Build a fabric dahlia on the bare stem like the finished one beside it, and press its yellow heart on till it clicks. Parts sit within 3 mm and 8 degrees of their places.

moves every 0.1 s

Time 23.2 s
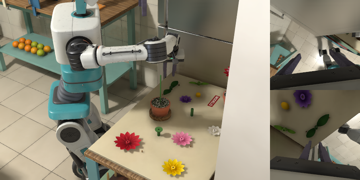C534 R539750651501594535400500502032e516665560 L507685711500600499511499401128e448637755

R502500490500518500500
R502500490500518500500
R502501489500518500500
R502501489500518500500
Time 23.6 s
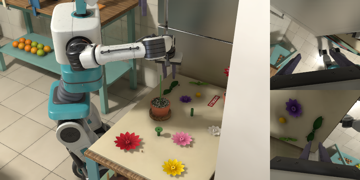C534 R539750646510594533404500529032e514660557 L507685711500600499511499401128e448637754

R502501488499518500500
R502501488500517501500
R502501487500516500500
R501502485500511500500
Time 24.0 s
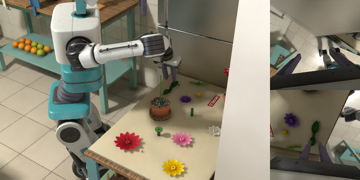C534 R540751641518594530414500552032e513656555 L507685711500600499511499401128e448637754

R500502484500505500500e497496491
R500502487e497496492
R500501492e498498495
R500500496
